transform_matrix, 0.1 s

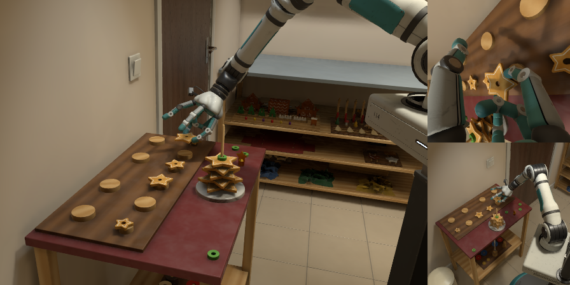R 577 -411 95, 60 27 -76, -80 28 -53, 80, tips 0 -93 146, 29 -11 150, -12 -17 93, -19 23 149, -86 -28 147. Base. Camera 684 790 566, -14 -91 -38, -99 14 4
matrix: -0.073 -0.800 0.596 0.577 -0.920 0.284 0.269 -0.411 -0.384 -0.529 -0.757 0.095; gripper: 0.080; thumb: 0.000 -0.093 0.146; index: 0.029 -0.011 0.150; middle: -0.012 -0.017 0.093; ring: -0.019 0.023 0.149; little: -0.086 -0.028 0.147
base: 0.000 0.000 0.000

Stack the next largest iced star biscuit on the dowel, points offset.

matrix: -0.106 -0.790 0.604 0.568 -0.917 0.312 0.248 -0.389 -0.385 -0.528 -0.757 0.127; gripper: 0.065; index: 0.017 -0.004 0.146; ring: -0.010 0.014 0.145; little: -0.085 -0.028 0.147
